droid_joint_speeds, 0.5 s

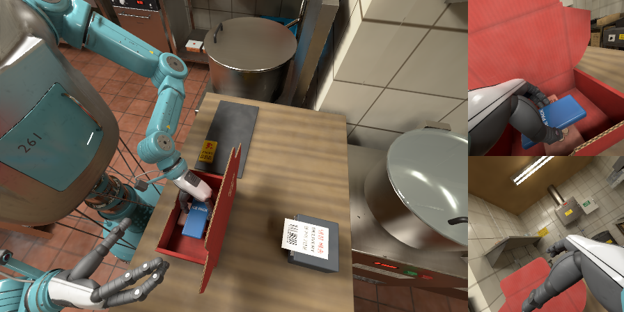R joints -10 33 -3 135 34 -14 72, 435 -170 273, 47 88 -7, 85 -43 32, 96, tips 15 -12 123, 21 106 124, 4 106 125. L joints 53 19 -79 103 14 -68 93, 464 -45 53, 4 -39 -92, -100 -1 -4, 54, tips 15 -10 125, 21 -79 125, 4 -79 126. Torso joints 364. Camera 605 -188 649, -12 50 -85, 97 23 -1

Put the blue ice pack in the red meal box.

[0.00, 0.00, 0.00, 0.00, 0.00, -0.01, 0.00, 0.00, 0.000, 0.000, 0.000, 0.000, 0.000, 0.000, 0.000, 0.000, 0.000, -0.02, 0.00, -0.02, -0.04, -0.03, 0.04, 0.01, 0.39, -0.001, 0.025, 0.001, 0.000, -0.018, 0.001, 0.000, -0.012, 0.002, -0.001]
